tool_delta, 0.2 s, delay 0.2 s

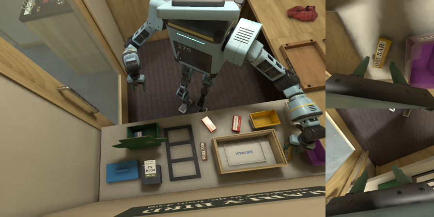R -308 1038 601, -3 97 -25, 100 1 -10, 68. L 634 1131 170, -9 97 -24, 95 1 -31, 57. Base. Camera 1182, -12 91 39, 99 13 0

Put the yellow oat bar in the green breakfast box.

R500500500 L509499530500500500500
